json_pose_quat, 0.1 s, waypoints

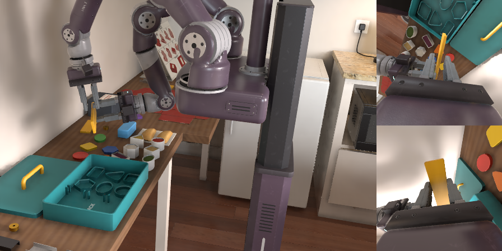R 433 -32 165, 90 38 -20, -19 -6 -98, 39. L 420 48 217, -17 -7 -98, 91 38 -18, 24. Base. Camera -103 1238 669, 17 -92 -37, -98 -20 6
{"right": {"position": [0.433, -0.032, 0.165], "rotation": [0.529, -0.642, 0.433, -0.347], "gripper": 0.039}, "left": {"position": [0.420, 0.048, 0.217], "rotation": [0.050, -0.552, -0.829, 0.075], "gripper": 0.024}, "base": [0.000, 0.000, 0.000]}

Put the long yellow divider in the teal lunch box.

{"right": {"position": [0.431, -0.028, 0.165], "rotation": [0.539, -0.635, 0.425, -0.354], "gripper": 0.029}, "left": {"position": [0.420, 0.046, 0.214], "rotation": [0.049, -0.551, -0.830, 0.076]}, "base": [0.000, 0.000, -0.001]}
